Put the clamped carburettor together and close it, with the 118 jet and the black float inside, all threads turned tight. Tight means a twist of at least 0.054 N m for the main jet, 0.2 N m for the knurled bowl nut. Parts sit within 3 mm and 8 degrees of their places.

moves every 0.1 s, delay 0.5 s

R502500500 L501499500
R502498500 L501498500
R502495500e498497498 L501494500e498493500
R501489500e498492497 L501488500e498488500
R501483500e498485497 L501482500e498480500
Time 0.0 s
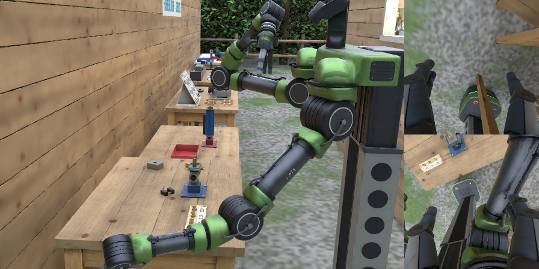C515 R561546658496600498535503594126t500425646i512574647m488574647e527557708 L439696502490599497475500597126t500575645i512426647m488426647e529630517

R502477500e498479497 L501476500e499475500
R502471500e498474498 L501470500e499472500
R502467500e498470498 L501466500e499472500
R501468500e498471497 L501467500e499472500
R501470500e498473497 L501470500e499472500
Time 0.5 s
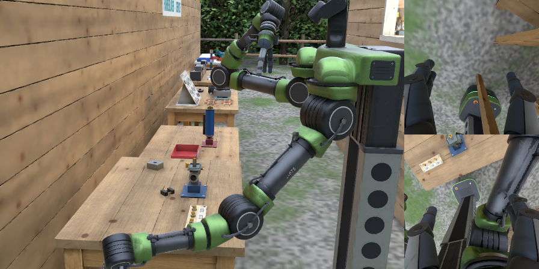C515 R561544658496600498535503594126t500425646i512574647m488574647e527555708 L439694502490600497475500597126t500575645i512426647m488426647e529627517

R501471500e498474498 L501472500e499472500
R502473500e498476498 L501473500e499472500
R502474500e498477498 L501473500e499472500
R502475501e498477498 L502474500e498472500
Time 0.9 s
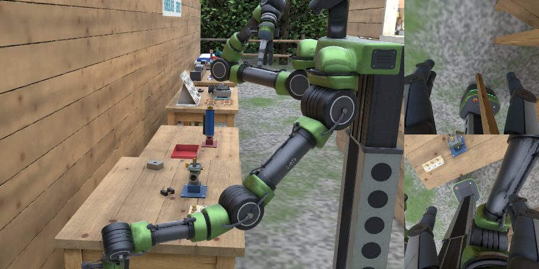C515 R561535658496600498535503594126t500425646i512574647m488574647e528545708 L439685501490599497475500597126t500575645i512426647m488426647e530619517

R502473501e498476498 L502473500e499471500
R502472500e498474498 L501471500e498470500
R502472500e498475497 L501471500e498470500
R501472500e498474497 L501471500e498470500
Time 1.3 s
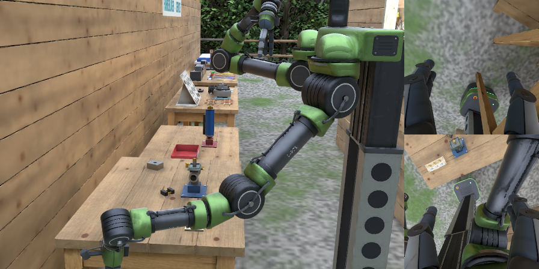C515 R561525658496600498535503594126t500425646i512574647m488574647e528536708 L439676501490600497475500597126t500575645i512426647m488426647e530611517

R501473500e498476497 L501472500e498470500
R501472500e498475497 L501472500e498471500
R502474500e498476497 L501473501e498471500
R502472500e498475497 L501472501e498471500
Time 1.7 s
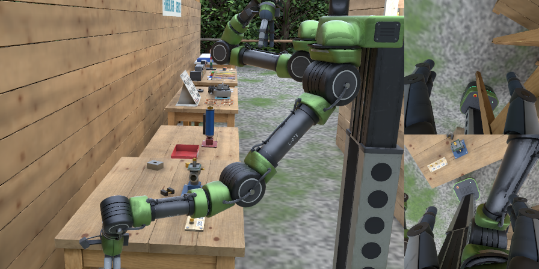C515 R561518658496600498535503594126t500425646i512574647m488574647e528530708 L439668501490600497475500597126t500575645i512426647m488426647e530604517

R502473500e498475498 L501472501e498471500
R502472500e498475498 L502472500e498471500
R502472500e498475498 L502471500e498471500
R502473500e498475497 L502472500e498470500
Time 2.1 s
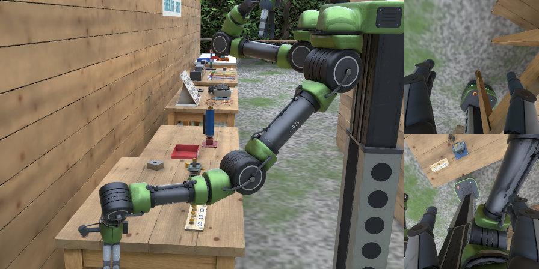C515 R560508658496600498535503594126t500425646i512574647m488574647e528519708 L439658501490600497475500597126t500575645i512426647m488426647e530593517

R502473500e498476497 L501472500e498469499
R501476500e497478497 L501475500e497469499
R501480500e497482497 L501479500e497471499
R501486500 L501485500e497478499
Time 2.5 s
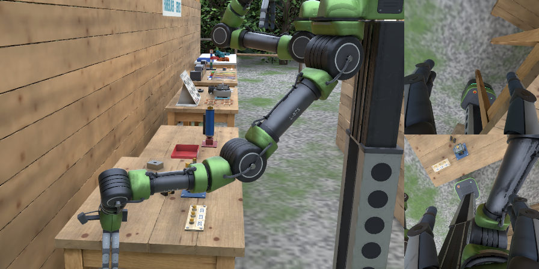C515 R561500658496600498535503594126t500425646i512574647m488574647e528512708 L439651502490600497475500597126t500575645i512426647m488426647e530587517

R502492501
hold
hold
R502498500
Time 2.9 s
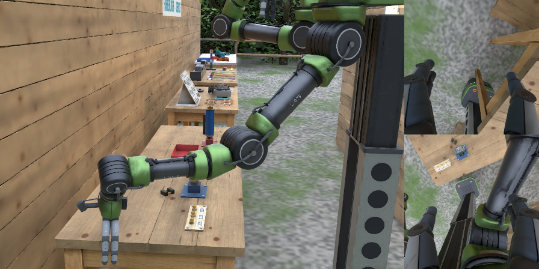C515 R561491658496600498535503594126t500425646i512574647m488574647e527502708 L439641502490600497475500597126t500575645i512426647m488426647e530575517

hold
hold
hold
B502495497
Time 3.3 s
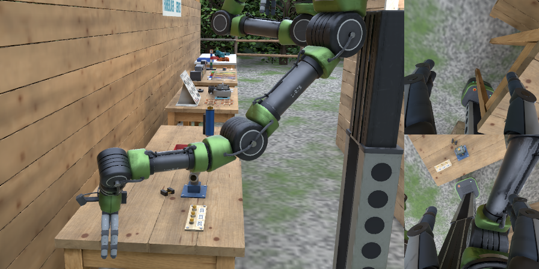C515 R561489658496600498535503594126t500425646i512574647m488574647e528500709 L439639502490600497475500597126t500575645i512426647m488426647e529573517

B507484488
B514470477
B519458468
B521451464
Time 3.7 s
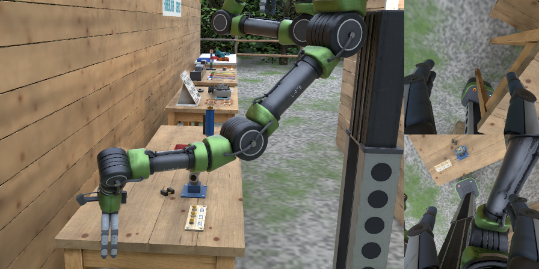C515 R561488658496600498535503594126t500425646i512574647m488574647e528500709 L439639502490600497475500597126t500575645i512426647m488426647e529573517

B521451465
B518459470
B512472479
B505488490
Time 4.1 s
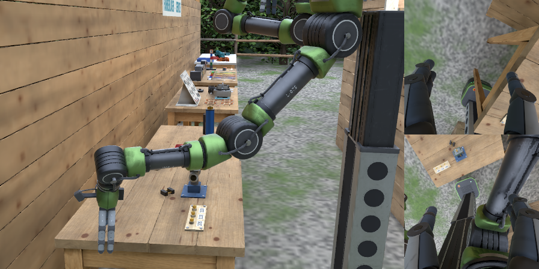C515 R561488663496600500538502593126t500425646i512574647m488574647e529500718 L434639512490600499478499598126t500575645i512426647m488426647e525572527

R504496482
hold
hold
hold
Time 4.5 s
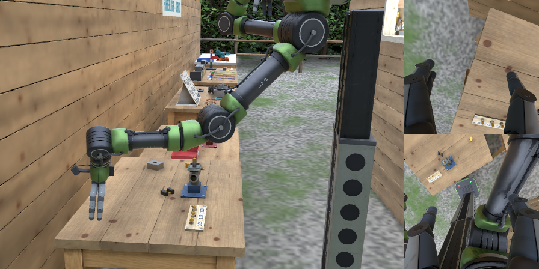C515 R561489699496600498548504588126t500425646i512574647m488574647e537499751 L419638560490600498489501599126t500575645i512426647m488426647e511573561

hold
hold
hold
hold
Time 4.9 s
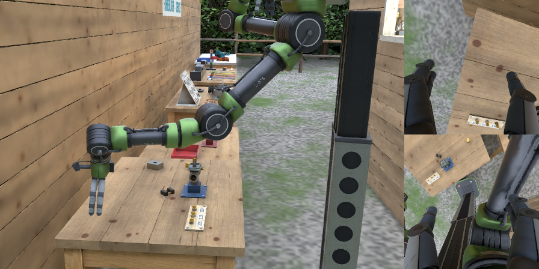C515 R563488695495600500548503587126t500425646i512574647m488574647e536498750 L419639559490599499490500599126t500575645i512426647m488426647e510573561

hold
hold
hold
hold
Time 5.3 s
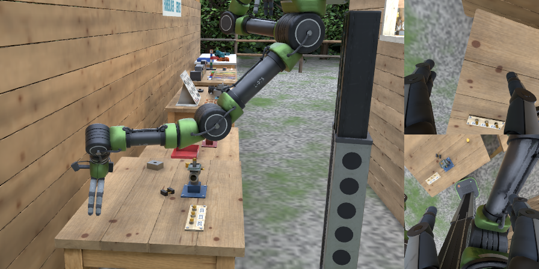C515 R562489698496600499549503587126t500425646i512574647m488574647e538500752 L418638562490600498490501599126t500575645i512426647m488426647e510573562

hold
L513499507500496499500t500492500i500508500m500508500
L527499512499492499500t500488500i500512500m500512500
L543501520499487498500t500489500i500511500m500511500
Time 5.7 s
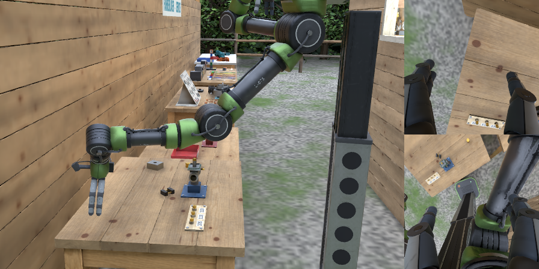C515 R563488696496600499549503587126t500425646i512574647m488574647e538500752 L419639560490600499490500599126t500575645i512426647m488426647e510573562

L555501526499483497500t500489500i500511500m500511500
L562502531499481496500t500489500i500511500m500511500
L565502533498480496500t500489500i500511500m500511500
L565503534498479496500t500489500i500511500m500511500
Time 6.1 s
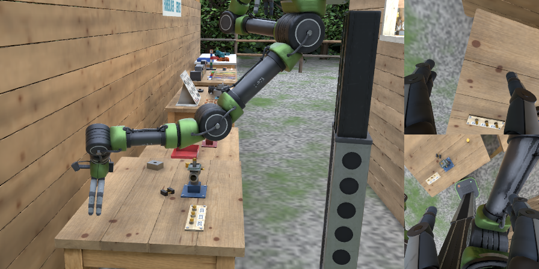C515 R562488697496600499549503587126t500425646i512574647m488574647e538500751 L420639561491600499488500599123t500571646i512431647m488431647e514576563

L565504533498479496500t500489500i500511500m500511500
L565506533499479496500t500489500i500511500m500511500
L565508532499479496500t500489500i500511500m500511500
L565510532499480496500t500489500i500512500m500512500
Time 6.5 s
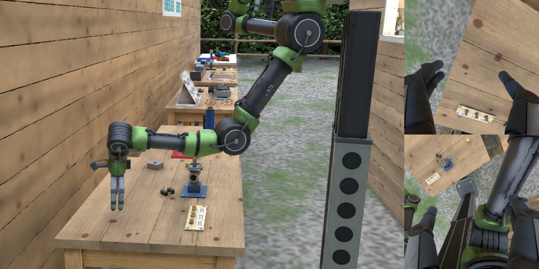C515 R563488697496600499549503587126t500425646i512574647m488574647e538500751 L434639568494600496473502596097t500558646i512444647m488444647e528587568

L565511531499480496500t500488500i500512500m500512500
L563514531499480496500t500488500i500512500m500512500
L561518530499480496500t500488500i500512500m500512500
L554523526499481496500t500491497i500507498m500507498
